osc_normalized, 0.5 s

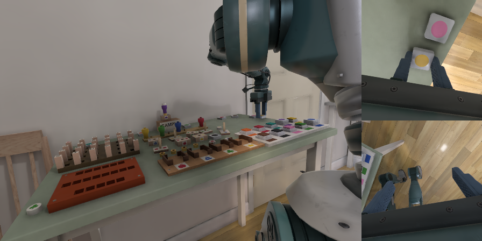R 384 -271 235, 0 0 -100, 0 -100 0, 110. L 591 148 24, 1 0 -100, 77 -64 1, 36. Base. Camera -361 210 211, 91 37 -20, 36 -93 -10

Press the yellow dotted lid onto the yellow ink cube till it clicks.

[0.000, 0.000, 0.000, 0.000, 0.000, 0.000, -1.00, -0.378, -0.437, 0.147, -0.007, 0.012, -0.099, 0.53, 0.000, 0.000, 0.000]
